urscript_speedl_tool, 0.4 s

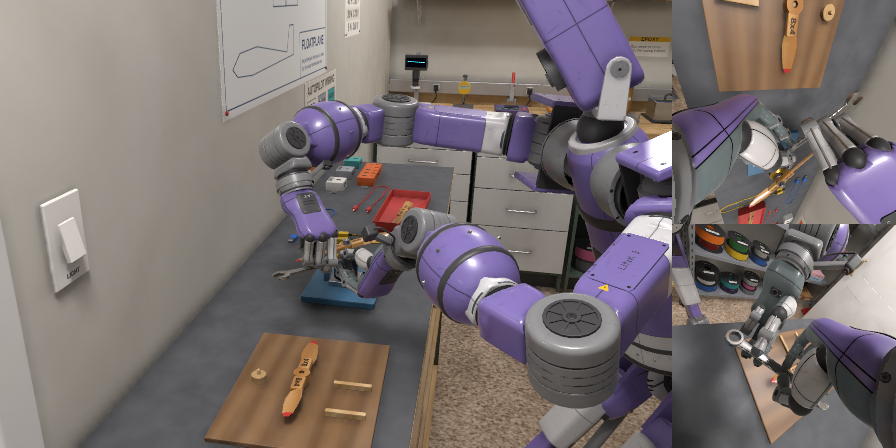R -28 443 965, -2 100 3, 48 4 -88, 2, tips 18 34 106, 19 57 108, 7 44 66, -10 42 58. L 19 435 985, -51 5 86, 7 -99 9, 4, tips 17 -37 125, 24 -57 126, 6 -55 124, -10 -38 58. Base. Camera 583, 0 35 94, 100 -1 0

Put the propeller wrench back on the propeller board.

speedl(in_tool([0.000, 0.000, 0.000, 0.00, 0.00, 0.00]), a=5) # right
rq_move(254) # right
set_thumb([0.000, 0.000, 0.000]) # right
set_index([0.000, 0.000, 0.000]) # right
set_middle([0.000, 0.000, 0.000]) # right
set_ring([0.000, 0.000, 0.000]) # right
speedl(in_tool([0.000, 0.000, 0.000, 0.00, 0.00, 0.00]), a=5) # left
rq_move(175) # left
set_thumb([-0.004, 0.030, 0.000]) # left
set_index([-0.002, -0.030, 0.000]) # left
set_middle([0.000, -0.035, 0.002]) # left
set_ring([0.000, -0.003, 0.015]) # left
set_base([0.000, 0.000, 0.000])
